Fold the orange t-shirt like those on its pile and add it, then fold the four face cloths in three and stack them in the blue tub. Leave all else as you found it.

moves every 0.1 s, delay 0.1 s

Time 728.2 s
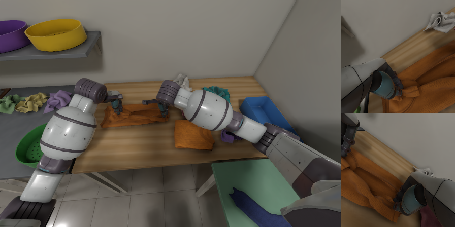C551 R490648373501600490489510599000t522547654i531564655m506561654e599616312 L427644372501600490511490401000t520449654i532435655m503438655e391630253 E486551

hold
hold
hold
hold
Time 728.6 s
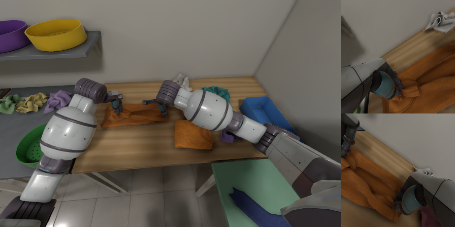C551 R490648373501600490489510599000t521547654i530563655m506560653e599616312 L427644372501600490511490401000t520449654i532435655m503438655e391630253 E486551

R500500499
hold
hold
hold
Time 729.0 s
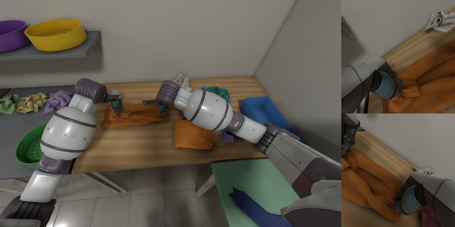C551 R490648373501600490489510599000t521547654i530563655m506560653e599616312 L427644372501600490511490401000t520449654i532435655m503438655e391630253 E486551

R500501499
hold
hold
hold
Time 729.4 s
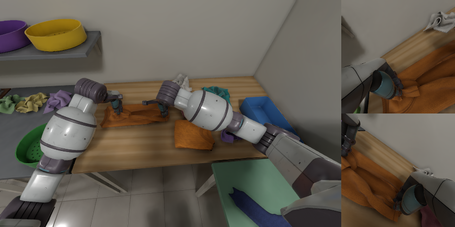C551 R490648373501600490489510599000t521547654i530563655m506560653e599617312 L427644372501600490511490401000t520449654i532435655m503438655e391630253 E486551

R501497497 L500497498
R501493494 L500493496
R502490492 L500490495
R502489490 L500488493
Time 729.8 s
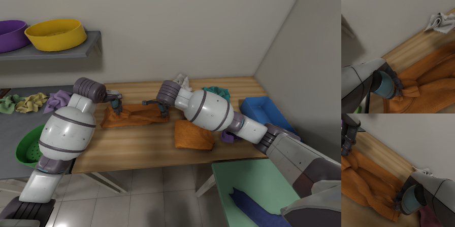C551 R491646371501600490489510599000t521547654i530563655m506560653e599616312 L427642371501600490511490401000t520449654i532435655m503438655e390629253 E486551

R502488489 L501486490
R502488488 L501485488
R502489487 L501485485
R503491486 L501486483
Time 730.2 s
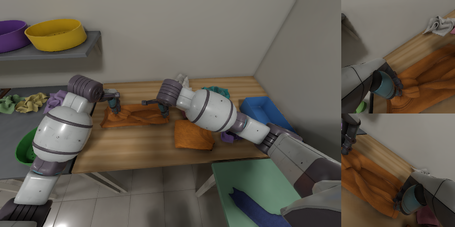C551 R491641366501600491489509599000t521547654i530563655m506560653e600616312 L427636366501600491511491401000t520449654i532435655m503438655e388629251 E486551

R502493487 L502487482
R502494490 L502488482
R502496492e503498501 L501491483
R501498493e503498501 L501494485
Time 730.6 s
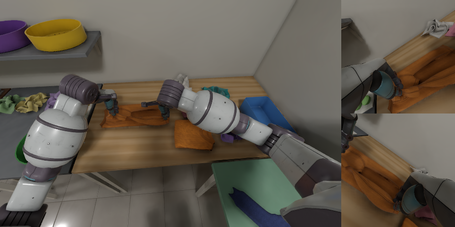C551 R493638361501600491489509599000t521547654i530563655m506560653e602616311 L428631358501600491511491401000t520449654i532435655m503438655e386629248 E486551

R500499495 L502496488
R500499496499500500500 L501496490
R501500498
L500499498
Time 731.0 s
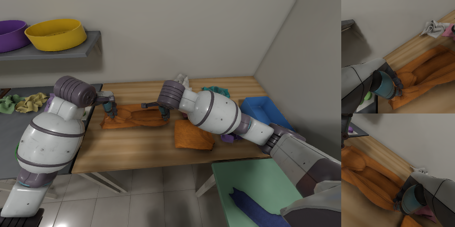C551 R493638359501599490489510599000t521547654i530563655m506560653e602615311 L428629354501600491511491401000t520449654i532435655m503438655e385629246 E486551

hold
hold
hold
hold
